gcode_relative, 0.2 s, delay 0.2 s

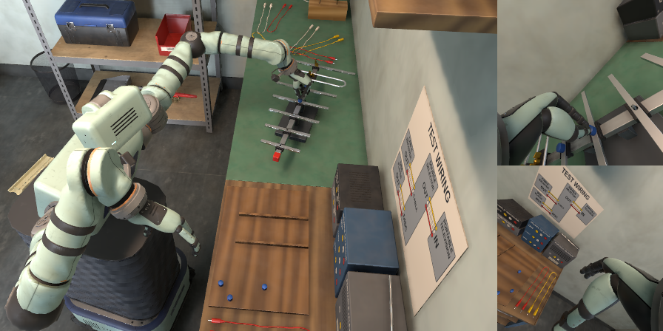R 483 -264 454, 0 0 -100, 100 0 0, 81, tips 13 -10 103, 18 89 104, 3 90 105. L 556 600 129, 0 0 -100, -98 -22 0, 0, tips 12 -34 105, 14 -43 105, 5 -37 57. Base. Camera 747 -603 1134, -20 62 -76, 95 31 -1

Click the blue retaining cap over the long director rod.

T1 G91 G1 X-0.3 Y-0.4 Z0.0
T2 G91 G1 X-0.5 Y-0.1 Z-2.6
T2 M100 (thumb) 0.5 -2.5 -0.6
T2 M100 (index) 0.8 3.1 -1.0
